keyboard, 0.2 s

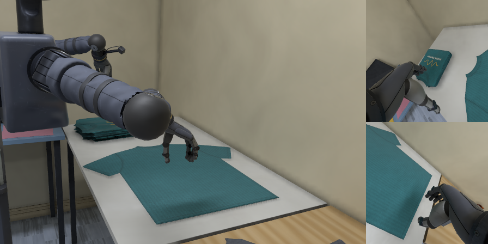R 2 404 1021, 0 100 0, 89 0 46, 58, tips 15 12 125, 21 86 126, 4 85 125, -12 85 122, -28 86 109. L -344 277 1575, 0 100 0, 0 0 -100, 96, tips 15 12 123, 21 -106 124, 4 -106 125, -13 -107 122, -28 -104 102. Base. Camera 603, 1 27 96, 100 -5 0

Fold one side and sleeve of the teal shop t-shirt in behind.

R> a5 f16 s8 e1 x4 thumb 0 3 0 index 0 -2 0 middle 0 -1 0 ring 0 -2 0 little 0 -1 0 L> a9 f6 w8 q4
